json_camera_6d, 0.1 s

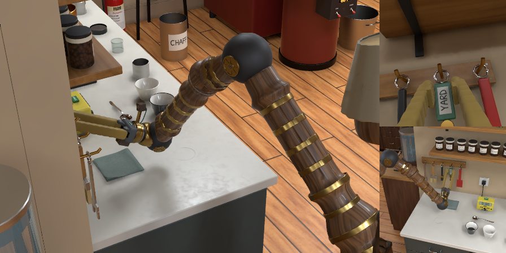R -351 -22 1840, -78 -17 -60, -47 -48 74, 31. Camera 2160, -2 -83 -55
{"arm": {"position": [-0.351, -0.022, 1.840], "rotation": [0.419, -0.859, -0.295, -0.469, -0.482, 0.740], "gripper": 0.031}}

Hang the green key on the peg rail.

{"arm": {"position": [-0.351, -0.021, 1.841], "rotation": [0.417, -0.859, -0.295, -0.468, -0.482, 0.741], "gripper": 0.052}}
